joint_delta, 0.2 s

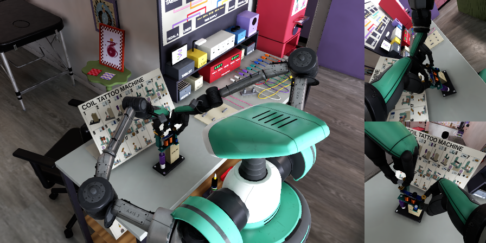R joints -15 130 16 129 86 -19 76, 464 -150 1061, 2 43 -90, 100 4 4, 3, tips 15 34 124, 16 59 125, 6 45 63, -10 43 56, -22 42 51. L joints 97 24 -75 90 104 -68 -18, 464 -75 1110, 0 -4 -100, -11 99 -4, 3, tips 15 -34 124, 16 -60 125, 6 -44 63, -10 -43 55, -22 -42 51. Torso joints 278. Base. Camera -223 566 1950, 51 -56 -65, -74 -67 0

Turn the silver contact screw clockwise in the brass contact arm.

R501499500500502500497497t502518494i503480492m500500500r500500500l500500500 L502499501499501498500497t500491497i502509497m500500500r500500500l500500500 B500500500
